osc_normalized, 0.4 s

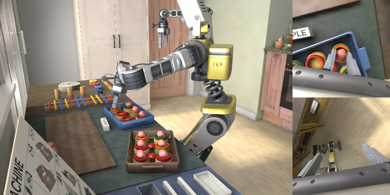R 349 -307 311, 0 0 -100, 0 -100 0, 110. L 428 251 59, 25 8 -96, 29 -96 0, 28. Base. Camera -219 1364 502, 37 -88 -30, -92 -38 -2

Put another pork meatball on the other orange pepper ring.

[0.000, 0.000, 0.000, 0.000, 0.000, 0.000, -1.00, 0.002, 0.002, -0.006, 0.000, 0.000, 0.000, 0.50, 0.000, 0.000, 0.000]
